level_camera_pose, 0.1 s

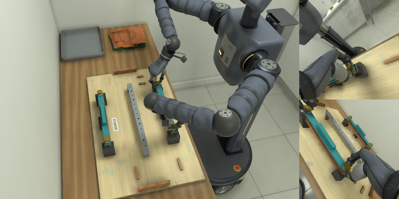R 56 1025 1037, 0 100 -1, -77 0 -64, 20, tips 15 28 124, 24 64 126, 6 62 125, -10 42 56, -22 41 51. L 125 1024 749, 0 100 0, -95 0 -33, 17, tips 20 -30 124, 23 -62 125, 6 -62 125, -10 -43 56, -22 -42 51. Base. Camera 1143, 1 75 67, 100 -1 0
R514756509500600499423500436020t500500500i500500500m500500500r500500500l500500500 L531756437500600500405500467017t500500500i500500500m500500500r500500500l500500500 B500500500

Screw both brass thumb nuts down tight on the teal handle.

R514756509500600499423500436005t500508498i499494498m500498499 L531756437500600500405500468019t500502500i500498500m500498500
